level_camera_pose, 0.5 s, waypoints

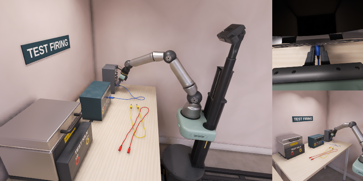R -136 590 1316, -43 90 4, 9 0 100, 12. Base. Camera 658, 2 44 90, 100 -6 0
R466647579457590504509500600012 B500500500

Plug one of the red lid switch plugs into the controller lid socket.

R467646579457590503509501600035
